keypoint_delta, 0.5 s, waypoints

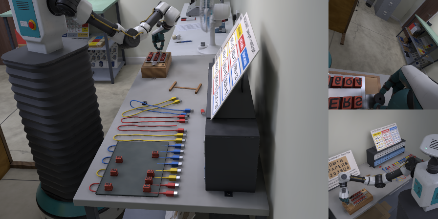R -73 632 1921, -1 100 0, -78 0 63, 10, tips 16 30 125, 15 65 126, 7 45 65, -10 42 57, -21 41 53. Base. Camera 1570, -3 48 88, 100 7 0

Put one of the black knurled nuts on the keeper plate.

R500503500492499506508499494t501509498i501491498m500500500r500500500l500500500 B500500500
